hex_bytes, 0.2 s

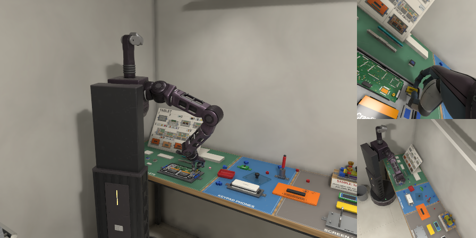R 114 740 1537, 3 100 4, 68 -5 73, 2, tips 15 28 90, 19 47 92, 6 38 53, -9 36 47, -18 35 43. Base. Camera 754, 0 27 96, 100 -1 0

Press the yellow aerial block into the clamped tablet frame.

7FE80382A7FF7FD871FF9800800800800800800800800800800800800800800800800800800
